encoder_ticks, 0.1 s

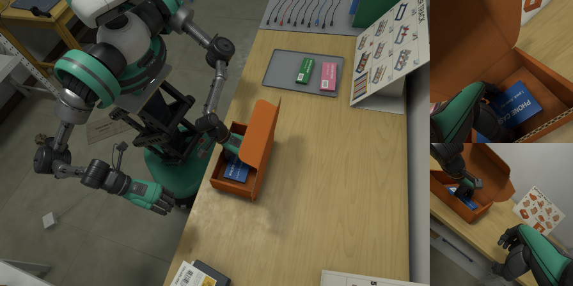R joints -22 50 45 130 70 -74 -6, 396 -394 140, 9 2 -100, 96 26 9, 36, tips 15 21 124, 22 73 125, 4 73 125, -13 73 122, -28 75 109. L joints 69 -2 -79 76 22 -88 81, 527 -126 23, 0 0 -100, -99 -13 0, 77, tips 14 -1 125, 21 -93 126, 4 -93 125, -12 -93 122, -28 -90 109. Torso joints 233. Base. Camera 765 -485 889, -36 38 -85, 87 47 -15
1801,2613,2557,3523,2849,1200,1981,36,15,21,124,22,73,125,4,73,125,-13,73,122,-28,75,109,2830,2029,1153,2914,2304,1050,2970,77,14,-1,125,21,-93,126,4,-93,125,-12,-93,122,-28,-90,109,233,0,0,2048

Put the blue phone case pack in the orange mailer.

1802,2613,2556,3522,2849,1201,1981,36,15,21,124,22,72,125,4,72,125,-13,73,122,-28,74,109,2840,2030,1132,2906,2318,1062,2986,62,13,-12,125,21,-89,126,4,-88,125,-12,-91,122,-28,-90,109,233,0,0,2048
